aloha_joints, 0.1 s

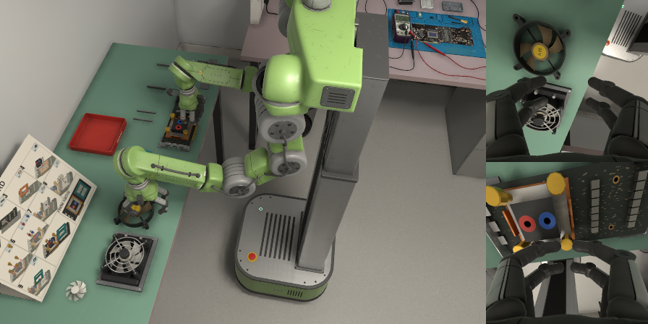R joints -7 -27 68 60 132 132 -124, 426 -148 43, -7 1 -100, -13 -99 0, 15, tips 19 -15 132, 18 15 132, -18 12 131, -18 -13 131. L joints 15 -10 50 79 105 165 104, 457 298 115, 0 0 -100, -97 -24 0, 61, tips 18 38 141, 18 -38 140, -18 -39 140, -18 39 140. Torso joints 741. Base. Camera 43 892 1295, 11 -57 -82, -98 -18 0
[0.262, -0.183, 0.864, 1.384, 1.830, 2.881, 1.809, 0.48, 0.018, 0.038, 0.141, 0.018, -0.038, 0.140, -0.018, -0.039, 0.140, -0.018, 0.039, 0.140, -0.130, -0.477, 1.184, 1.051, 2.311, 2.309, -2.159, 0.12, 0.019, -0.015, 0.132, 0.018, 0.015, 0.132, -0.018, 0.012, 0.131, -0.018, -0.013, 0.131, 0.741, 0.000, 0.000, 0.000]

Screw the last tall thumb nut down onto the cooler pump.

[0.262, -0.182, 0.864, 1.383, 1.830, 2.881, 1.810, 0.49, 0.018, 0.039, 0.140, 0.018, -0.038, 0.140, -0.018, -0.039, 0.140, -0.018, 0.039, 0.140, -0.128, -0.472, 1.172, 1.058, 2.313, 2.309, -2.116, 0.12, 0.019, -0.016, 0.130, 0.018, 0.015, 0.130, -0.018, 0.006, 0.130, -0.018, -0.007, 0.130, 0.740, 0.000, 0.000, 0.000]
